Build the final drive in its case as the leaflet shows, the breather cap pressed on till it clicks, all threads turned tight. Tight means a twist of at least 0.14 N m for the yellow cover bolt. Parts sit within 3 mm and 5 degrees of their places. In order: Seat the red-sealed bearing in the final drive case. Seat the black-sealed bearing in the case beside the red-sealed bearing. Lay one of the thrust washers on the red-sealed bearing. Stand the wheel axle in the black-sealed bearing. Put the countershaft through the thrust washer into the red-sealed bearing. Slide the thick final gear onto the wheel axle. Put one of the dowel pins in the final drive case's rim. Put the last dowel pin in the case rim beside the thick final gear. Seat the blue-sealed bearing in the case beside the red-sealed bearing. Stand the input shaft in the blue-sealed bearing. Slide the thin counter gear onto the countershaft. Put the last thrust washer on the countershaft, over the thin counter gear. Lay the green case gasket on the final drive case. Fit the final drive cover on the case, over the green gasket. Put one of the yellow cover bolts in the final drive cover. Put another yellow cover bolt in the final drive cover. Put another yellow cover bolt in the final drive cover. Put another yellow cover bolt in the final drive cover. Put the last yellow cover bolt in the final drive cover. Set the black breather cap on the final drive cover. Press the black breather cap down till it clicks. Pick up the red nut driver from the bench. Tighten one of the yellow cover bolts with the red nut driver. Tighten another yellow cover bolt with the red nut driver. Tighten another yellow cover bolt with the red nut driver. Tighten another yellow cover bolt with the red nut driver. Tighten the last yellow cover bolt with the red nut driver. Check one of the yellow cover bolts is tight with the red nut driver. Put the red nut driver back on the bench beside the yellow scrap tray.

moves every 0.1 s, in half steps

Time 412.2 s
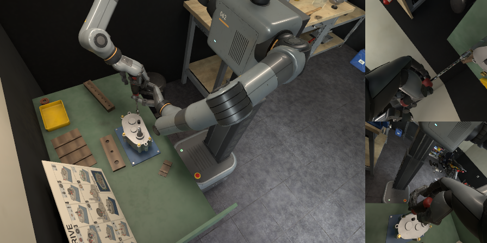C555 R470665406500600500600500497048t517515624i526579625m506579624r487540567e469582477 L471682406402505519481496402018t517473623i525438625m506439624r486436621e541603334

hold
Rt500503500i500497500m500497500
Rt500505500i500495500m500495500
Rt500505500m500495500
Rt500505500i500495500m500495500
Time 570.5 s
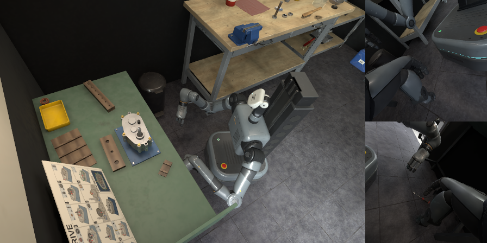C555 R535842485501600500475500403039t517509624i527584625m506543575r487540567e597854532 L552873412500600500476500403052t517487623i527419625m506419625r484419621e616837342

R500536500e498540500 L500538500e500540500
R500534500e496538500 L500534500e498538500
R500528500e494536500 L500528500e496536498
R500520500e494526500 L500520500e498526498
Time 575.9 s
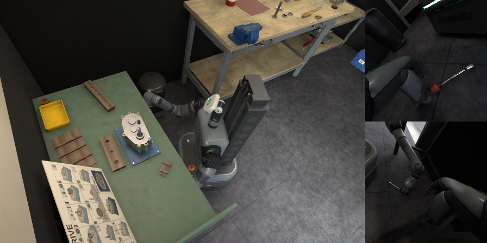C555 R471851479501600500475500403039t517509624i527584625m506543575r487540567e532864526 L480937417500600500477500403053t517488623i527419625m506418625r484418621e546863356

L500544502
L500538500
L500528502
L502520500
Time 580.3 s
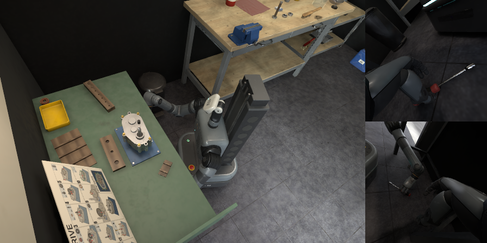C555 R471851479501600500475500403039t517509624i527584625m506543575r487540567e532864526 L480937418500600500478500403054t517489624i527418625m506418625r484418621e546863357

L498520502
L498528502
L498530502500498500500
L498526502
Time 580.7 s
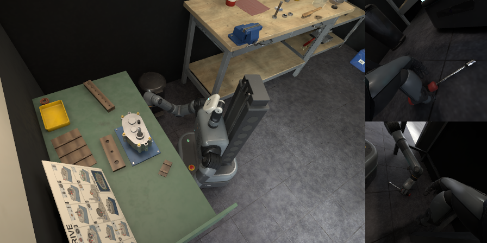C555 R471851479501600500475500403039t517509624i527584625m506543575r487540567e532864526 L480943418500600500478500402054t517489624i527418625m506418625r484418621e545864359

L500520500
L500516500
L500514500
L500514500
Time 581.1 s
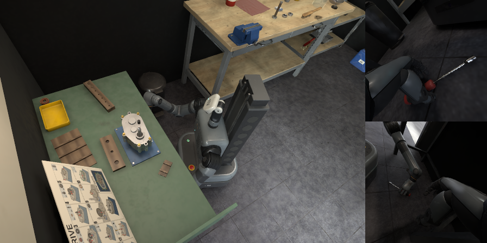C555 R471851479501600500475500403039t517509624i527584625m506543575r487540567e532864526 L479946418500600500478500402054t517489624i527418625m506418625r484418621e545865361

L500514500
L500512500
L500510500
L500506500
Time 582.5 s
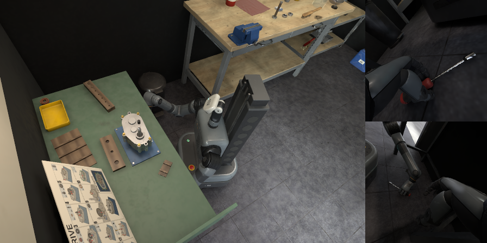C555 R471851479501600500475500403039t517509624i527584625m506543575r487540567e532864526 L479950418500600500479500402038t517482624i526427625m506427625r485427621e544865363

Lt500495500i499505500m500506500r500505500
L500500502i499505500m500506500r500505500
Lt500494500i499506500m500506500r500505500
Lt500494500i499506500m500506500r500505500
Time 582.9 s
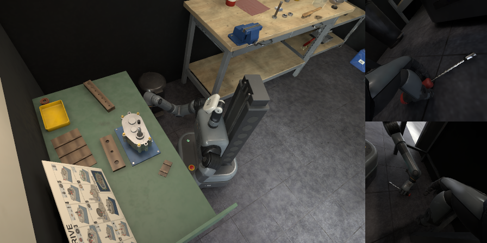C555 R471851479501600500475500403039t517509624i527584625m506543575r487540567e532864526 L479949418500600500478500402029t517479624i525433625m506433625r486432621e544865363

Lt500494500i499506500m500506500r500505500
Lt500493500i499506500m500506500r500505500
Lt500493500i499506500m500506500r500501500
L500502500t500497499i499506499m500506499r500499500
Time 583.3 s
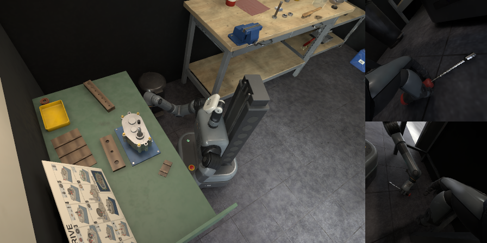C555 R471851479501600500475500403039t517509624i527584625m506543575r487540567e532864526 L479949418500600500478500402019t517476625i525439626m506440626r486436621e544865363

Lt501491498i500504499m500502499r500502499
Lt502480494i499508496m500504497
Lt503471491i499513495m500506497r500504499
Lt503469489i499514494m500507496
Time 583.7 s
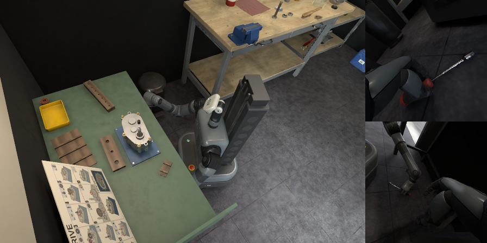C555 R471851479501600500475500403039t517509624i527584625m506543575r487540567e532864526 L479949418500600500478500402017t517474624i525440625m506441625r486437621e544865363

L500496502t503471490i499515494m500507497r500503499
L500492502r500503499
L500488500
L500484500
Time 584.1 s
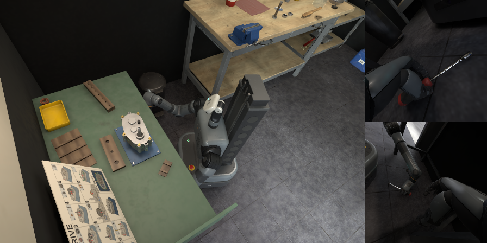C555 R471851479501600500475500403039t517509624i527584625m506543575r487540567e532864526 L479948418500600500478500402015t516472623i525440625m506441624r486438620e544865362

L500480500
L500474498
L500468498
L500466500
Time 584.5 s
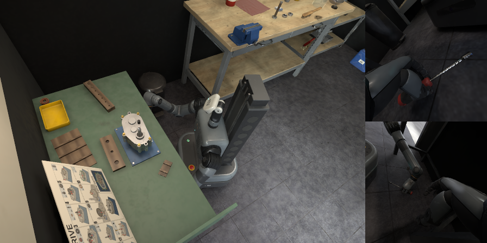C555 R471851479501600500475500403039t517509624i527584625m506543575r487540567e532864526 L479942418499600500479500402015t516472623i525440625m506441624r486438620e545864360

L500468500
L500472500
L500482502
hold
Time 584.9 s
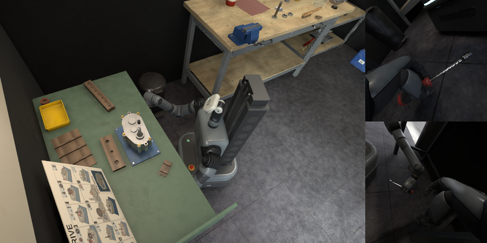C555 R471851479501600500475500403039t517509624i527584625m506543575r487540567e532864526 L479937418500600500478500402015t516472623i525440625m506441624r486438620e546863357

hold
hold
B497500500
B488500500
B476500500
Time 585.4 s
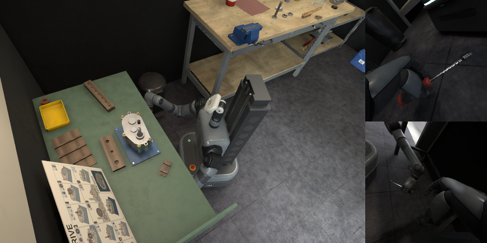C555 R474851479501600500475500403039t517509624i527584625m506543575r487540567e534864526 L483937418500600500478500402015t516472623i525440625m506441624r486438620e548863357

B463500500
B452500500
B445500500
B440500500
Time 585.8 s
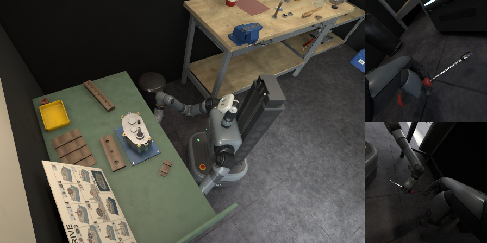C555 R496851481501600500475500403039t517509624i527584625m506543575r487540567e554864528 L504937420500600500478500402015t516472623i525440625m506441624r486438620e567863359

B438500500
B438500500
B442500500
B449500500
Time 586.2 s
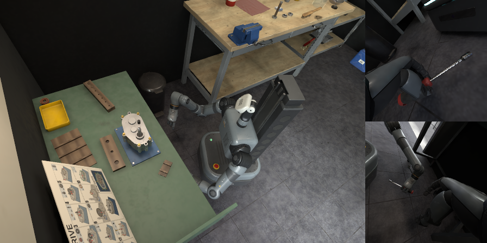C555 R522851484500600500475500403039t517509624i527584625m506543575r487540567e580864530 L530937423499600500478500402015t516472623i525440625m506441624r486438620e594863362

B459500500
B470500500
B482500500
L500500500500500498500
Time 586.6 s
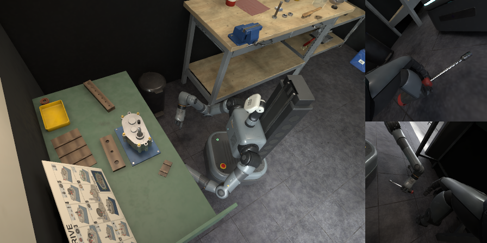C555 R533851485500600500475500403039t517509624i527584625m506543575r487540567e594864532 L542937424500600500478500402015t516472623i525440625m506441624r486438620e608863363

hold
hold
hold
hold
L500488500
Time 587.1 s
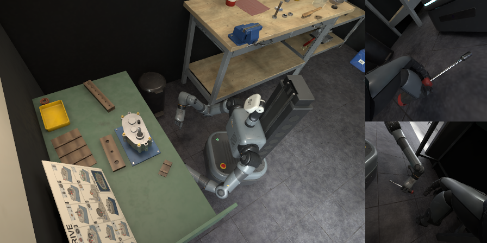C555 R533851485501600500475500403039t517509624i527584625m506543575r487540567e594864532 L541937424500600500478500402015t516472623i525440625m506441624r486438620e608863363

L500474500
L500458500
L500448500
L500440500
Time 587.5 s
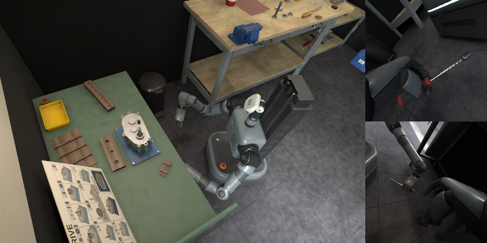C555 R533851485501600500475500403039t517509624i527584625m506543575r487540567e594864532 L541929424500600500478500402015t516472623i525440625m506441624r486438620e608862360

L500438500
L500436500
L498436500
L498436500
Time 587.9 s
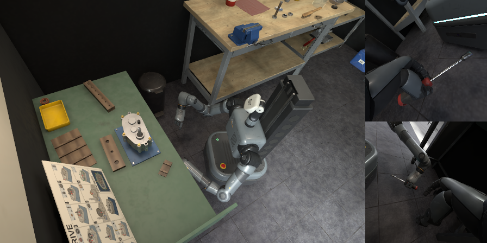C555 R533851485501600500475500403039t517509624i527584625m506543575r487540567e594864532 L541915424500600500479500402015t516472623i525440625m506441624r486438620e608859356

L500438500t504474491i499517493r500503499
L502438500
L504438500
L506438500
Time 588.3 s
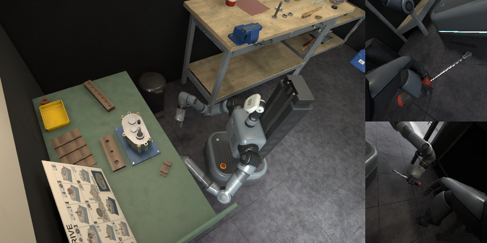C555 R533851485501600500475500403039t517509624i527584625m506543575r487540567e594864532 L542901424500600500478500402015t517472623i525440625m506441624r486439620e607856353

L512438501
L514438501
L516440501
L516442501
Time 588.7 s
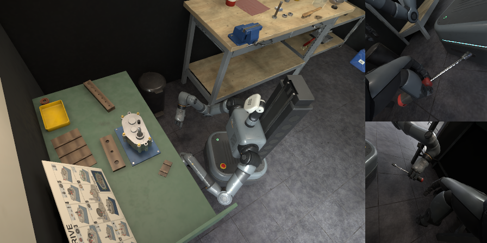C555 R533851485501600500475500403039t517509624i527584625m506543575r487540567e594864532 L545888424500600500478500402015t517472623i525440625m506441624r486439620e607853350

L514448501
L512458503
L508472501
L504486500
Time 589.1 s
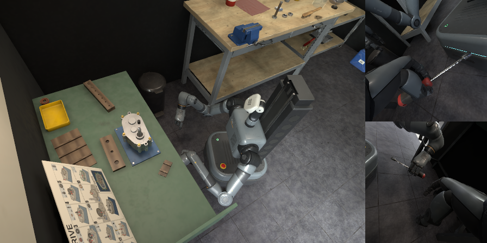C555 R533851485501600500475500403039t517509624i527584625m506543575r487540567e594864532 L547879424500600500478500402015t517472623i525440625m506441624r486439620e606851349

L502494500
hold
hold
hold
R500496500 L500496500
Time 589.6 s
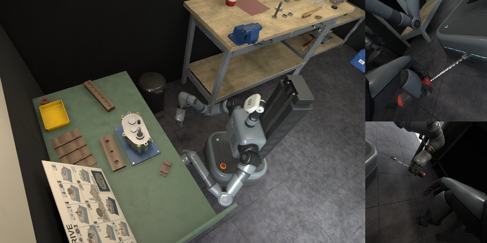C555 R533851485501600500475500403039t517509624i527584625m506543575r487540567e594864532 L548878424500600500478500402015t517472623i525440625m506441624r486439620e606851349

R500490500e500490500 L500490500e500492500
R500484500e502482500 L500484500e500482500
R500478500e502476500 L500478500e502476500
R500472500e502472500 L500472500e500472500
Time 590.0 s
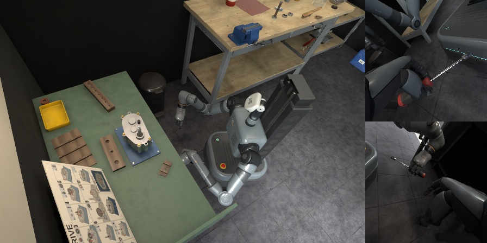C555 R533847485501600500475500403039t517509624i527584625m506543575r487540567e594861532 L548875424500600500478500402015t517472623i525440625m506441624r486439620e606848349

R500466500e500466500 L500464500e500466500
R500460500e500462500 L500458500e500460500
R500454500e498458500 L500454500e498458500
R502448500e494456500 L500448500e498456500
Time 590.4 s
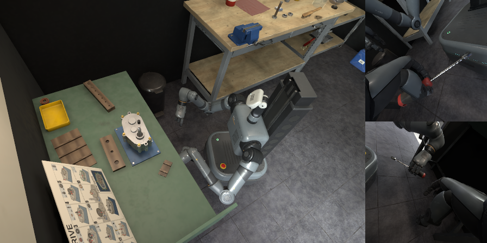C555 R533839485501600500475500403039t517509624i527584625m506543575r487540567e594853532 L548866424500600500478500402015t517472623i525440625m506441624r486439620e606839349

R502452500e496456500 L500452500e498456500
R500456500e498458500 L500456500e500456500
R500460500e500458500 L500460500e500458500
R500458500e500458500 L500456500e500458500
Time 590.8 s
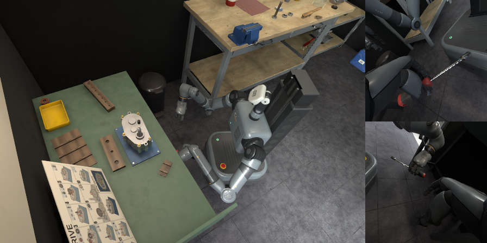C555 R533828485501600500475500403039t517509624i527584625m506543575r487540567e593843532 L547856424500600500478500402015t517472623i525440625m506441624r486439620e606830349

R500456500e500458500 L500456500e500458500
R500456500e500458500 L500456500e500458500
R500458500e500458500 L500458500e500458500
R500460500e502458500 L500460500e500458500
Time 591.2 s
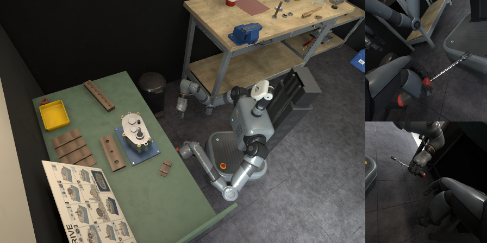C555 R533819485501600500475500403039t517509624i527584625m506543575r487540567e593834532 L547846424500600500478500402015t517472623i525440625m506441624r486439620e606820349

R500458500e502458500 L500458500e500458500
R500456500e500458500 L502454500e500458500
R500458500e500458500 L502456500e500458500
R500460500e502460500 L500460500e500458500
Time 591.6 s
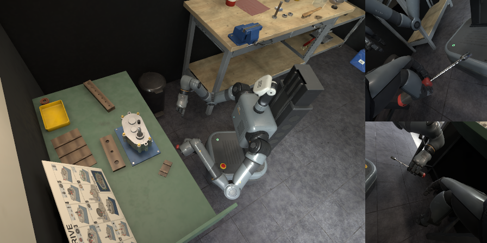C555 R533810485501600500475500403039t517509624i527584625m506543575r487540567e593824532 L548837424500600500478500402015t517472623i525440625m506441624r486439620e606811349

R500458500e500458500 L500458500e500458500
R502458500e500458500 L500458500e500458500
R502460500e502460500 L500458500e500458500
R500458500e500458500 L500456500e498458500
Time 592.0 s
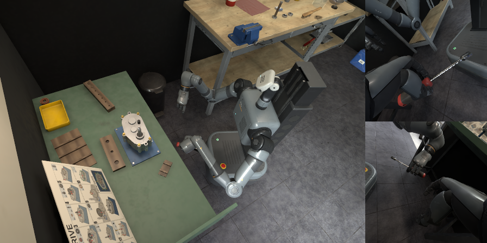C555 R533801485501600500475500403039t517509624i527584625m506543575r487540567e593815532 L548828424500600500478500402015t517472623i525440625m506441624r486439620e606802349

R500458500e498458500 L500456500e500458500
R500460500e500458500 L500460500e500458500
R500458500e500458500 L500458500e500458500
R500458500e500458500 L500458500e500458500
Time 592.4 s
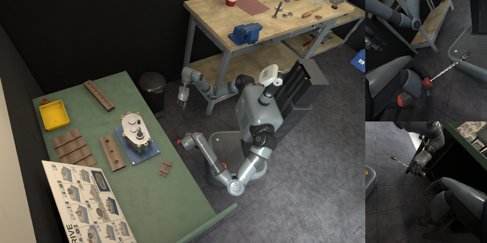C555 R533791485501600500475500403039t517509624i527584625m506543575r487540567e593806532 L548819424500600500478500402015t517472623i525440625m506441624r486439620e606793349

R500456500e500458500 L500456500e500458500
R500458500e500458500 L500458500e500458500
R500458500e500458500 L500458500e500458500
R500458500e500458500 L500458500e500458500
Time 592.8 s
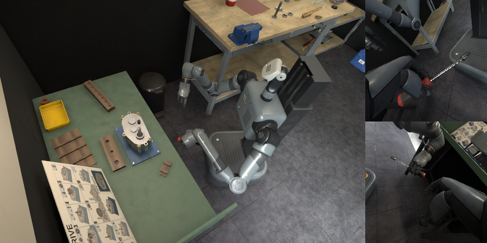C555 R533782485501600500475500403039t517509624i527584625m506543575r487540567e593797532 L547810424500600500478500402015t517472623i525440625m506441624r486439620e606784349

R500458500e500458500 L500456500e500458500
R502458500e500458500 L500458500e500458500
R502460500e502460500 L500458500e500458500
R500458500e500458500 L502458500e500458500
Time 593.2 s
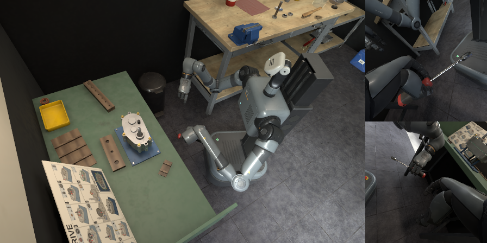C555 R533773485501600500475500403039t517509624i527584625m506543575r487540567e593788532 L547801424500600500478500402015t517472623i525440625m506441624r486439620e606774349

R500456500e498458500 L502456500e500458500
R500458500e500458500 L500458500e500458500
R500458500e500458500 L500458500e500458500
R500460500e500458500 L500458500e500458500
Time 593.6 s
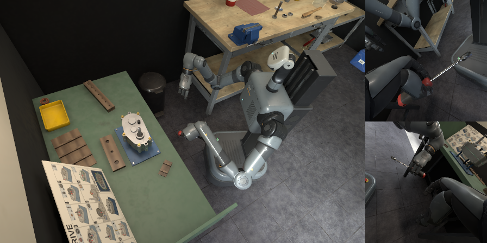C555 R533764485501600500475500403039t517509624i527584625m506543575r487540567e593778532 L548791424500600500478500402015t517472623i525440625m506441624r486439620e606765349

R500460500e500458500 L500458500e500458500
R500460500e502458500 L500458500e500458500
R500462500e504460500 L500462500e502458500
R502468500e508462501 L500468500e502460500
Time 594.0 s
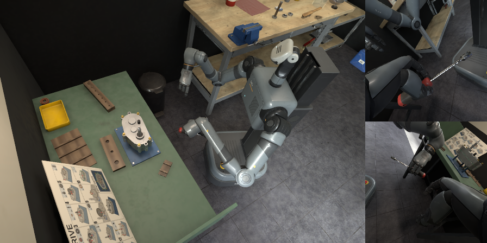C555 R533755485501600500475500403039t517509624i527584625m506543575r487540567e593769532 L548783424500600500478500402015t517472623i525440625m506441624r486439620e606756349

R502474500e506470500 L500474500e502470500
R500482500e502480500 L500480500e502482500
R498488500e498488500 L500488500e500490500
hold
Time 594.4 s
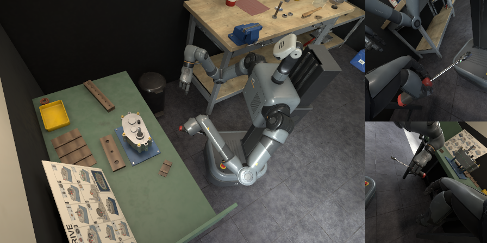C555 R533751485501600500475500403039t517509624i527584625m506543575r487540567e594765532 L547779424500600500478500402015t517472623i525440625m506441624r486439620e606751349

R500496500 L500496500
hold
hold
hold
hold
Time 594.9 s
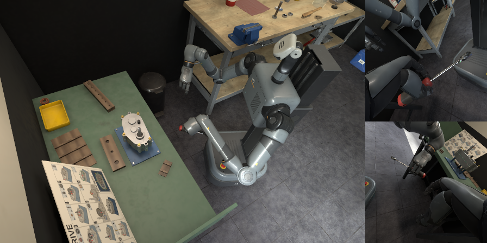C555 R533751485501600500475500403039t517509624i527584625m506543575r487540567e594764532 L547778424500600500478500402015t517472623i525440625m506441624r486439620e606751349

R500494500 L502494500
R500486500e500488500 L502486500e500486500
R502480500e502478500 L500478500e500478500
R502476500e504474500 L500474500e500472500
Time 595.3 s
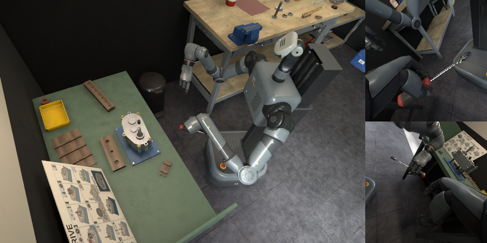C555 R533748485501600500475500403039t517509624i527584625m506543575r487540567e594762532 L548775424500600500478500402015t517472623i525440625m506441624r486439620e606748349

R500470500e502470500 L500470500e500468500
R500462500e500462500 L500462500e500462500
R500456500e498458500 L500456500e500458500
R500452500e496456500 L502450500e498456500
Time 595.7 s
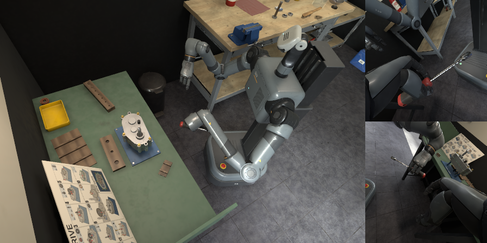C555 R533739485501600500475500403039t517509624i527584625m506543575r487540567e594754532 L548766424500600500478500402015t517472623i525440625m506441624r486439620e606741349

R500446500e492454499 L500446500t503474492i499518493e496456500
R500452500e496456500 L500452500e498458500
R502458500e500458500 L500458500e500458500
R502458500e500458500 L500456500e500458500
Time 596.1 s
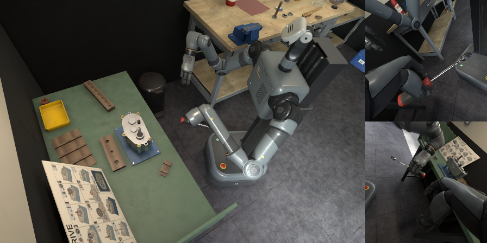C555 R533728485501600500475500403039t517509624i527584625m506543575r487540567e593744532 L548756424500600500478500402015t517472624i525440625m506441624r486439620e606731349

R500456500e498458500 L500456500e498458500
R500460500e500460500 L500460502e500460500
R500462500e502460500 L500460500e500460500
R500458500e500458500 L500458500e500458500
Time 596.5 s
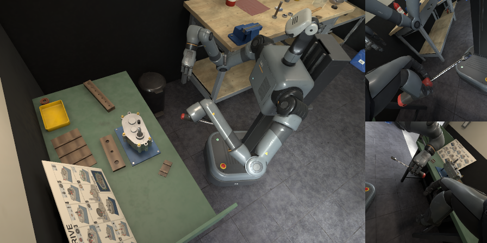C555 R533720485501600500475500403039t517509624i527584625m506543575r487540567e593735532 L547747424500600500478500402015t517472624i525440625m506441624r486439620e606722349

R500458500e500458500 L502458500e500458500
R502458500e500458500 L502458500e500458500
R502460500e502460500 L500458500e500458500
R500458500e500458500 L500456500e500458500
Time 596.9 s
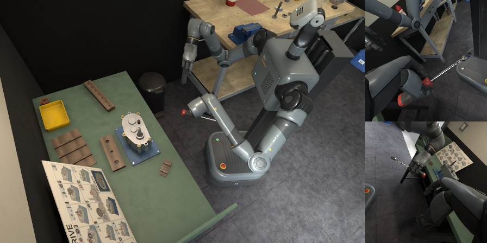C555 R533710485501600500475500403039t517509624i527584625m506543575r487540567e593726532 L548738424500600500478500402015t517472624i525440625m506441624r486439620e606713349

R500458500e500458500 L500458500e500458500
R500456500e498458500 L500456500e500458500
R500458500e500458500 L500458500e500458500
R500460500e502458500 L500458500e500458500
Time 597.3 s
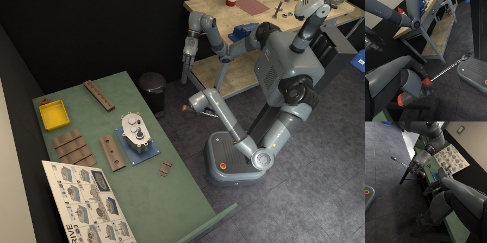C555 R533701485501600500475500403039t517509624i527584625m506543575r487540567e593717532 L547729424500600500478500402015t517472624i525440625m506441624r486439620e606704349

R502458500e500458500 L500456500e500458500
R502456500e500458500 L502456500e500458500
R500458500e500458500 L502458500e500458500
R500458500e500458500 L500458500e500458500
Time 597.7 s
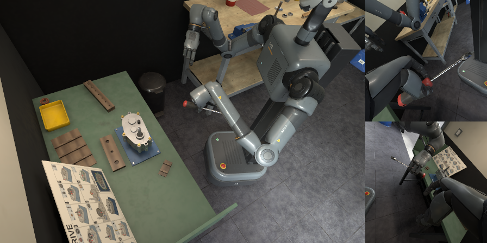C555 R533692485501600500475500403039t517509624i527584625m506543575r487540567e593708532 L548719424500600500478500402015t517472624i525440625m506441624r486439620e606694349

R500460500e500458500 L500458500e500458500
R500458500e500458500 L500458500e500458500
R500456500e498458500 L500456500e500458500
R500458500e500458500 L500458500e500458500
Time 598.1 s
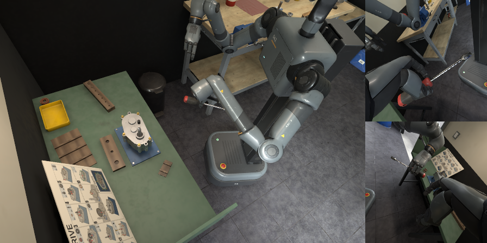C555 R533682485501600500475500403039t517509624i527584625m506543575r487540567e593698532 L547710424500600500478500402015t517472624i525440625m506441624r486439620e606685349

R500460500e502458500 L500458500e500458500
R502458500e502458500 L500458500e500458500
R502456500e498458500 L500456500e500456500
R500458500e500458500 L502456500e500458500
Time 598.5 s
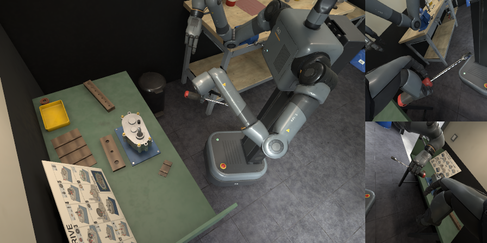C555 R533673485501600500475500403039t517509624i527584625m506543575r487540567e593689532 L547701424500600500478500402015t517472624i525440625m506441624r486439620e606676349

R500458500e500458500 L502456500e500458500
R500458500e500458500 L500458500e500458500
R500458500e500458500 L500460500e500458500
R500456500e500458500 L500456500e500456500
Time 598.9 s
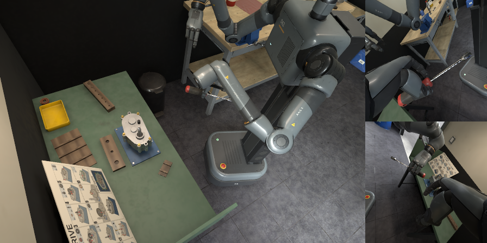C555 R533664485501600500475500403039t517509624i527584625m506543575r487540567e593680532 L548692424500600500478500402015t517472624i525440625m506441624r486439620e606667349

R502456500e500458500 L500454500e500456500
R502456500e500458500 L500456500e500458500
R500460500e502460500 L502460500e500458500
R500466500e504462500 L500466500e502460500
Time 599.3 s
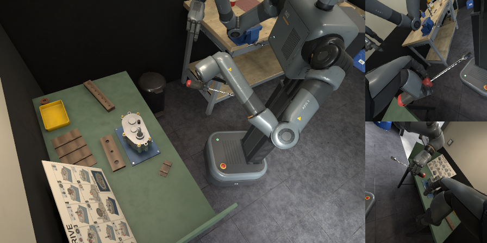C555 R533655485501600500475500403039t517509624i527584625m506543575r487540567e593671532 L548683424500600500478500402015t517472624i525440625m506441624r486439620e606657349

R500474500e508466501 L500472500e502464500
R500480500e506474500 L500478500t503474491m500506498e502474500
R500484500e502484500 L500484500e500484500
hold
